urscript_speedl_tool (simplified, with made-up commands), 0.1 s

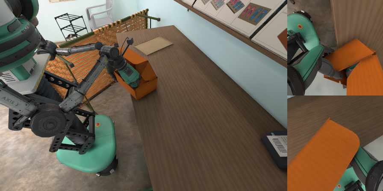R -75 465 552, -6 80 60, 73 45 -52, 25, tips 15 26 124, 24 67 126, 6 67 126, -10 40 66, -21 39 59. L -160 528 652, 68 20 -71, 14 -98 -14, 80, tips 14 0 126, 20 -98 126, 4 -92 126, -13 -93 122, -28 -94 108. Base. Camera 1369, -3 75 66, 100 4 0

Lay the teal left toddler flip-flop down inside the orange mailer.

right: speedl(in_tool([-0.053, 0.038, -0.137, -0.80, -0.30, 0.19]), a=5)
right: rq_move(188)
right: set_thumb([0.000, 0.000, 0.000])
right: set_index([0.000, 0.000, 0.000])
right: set_middle([0.000, 0.000, 0.000])
right: set_ring([0.000, 0.000, 0.000])
right: set_little([0.000, 0.000, 0.000])
left: speedl(in_tool([0.000, 0.000, 0.000, 0.00, 0.00, 0.00]), a=5)
left: rq_move(82)
left: set_thumb([0.000, 0.000, 0.000])
left: set_index([0.000, 0.000, 0.000])
left: set_middle([0.000, 0.000, 0.000])
left: set_ring([0.000, 0.000, 0.000])
left: set_little([0.000, 0.000, 0.000])
set_base([0.000, 0.000, 0.00])
